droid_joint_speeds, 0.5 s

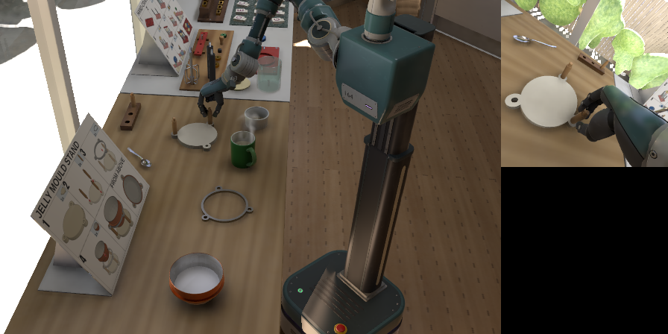R joints 50 115 -103 127 8 -41 118, 254 -504 54, 7 0 -100, 65 -76 4, 14, tips 15 32 124, 24 64 126, 6 57 125, -10 43 56, -22 42 51. Torso joints 762. Base. Camera 1177 898 1168, -48 -61 -63, -79 61 2

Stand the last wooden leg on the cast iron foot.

[-0.01, 0.01, 0.02, 0.01, 0.02, 0.00, -0.01, 0.69, 0.000, -0.007, 0.000, 0.000, 0.004, 0.000, 0.000, 0.014, 0.002, 0.001, -0.005, 0.019, 0.002, -0.003, 0.014, 0.000, 0.000, 0.000, 0.000]
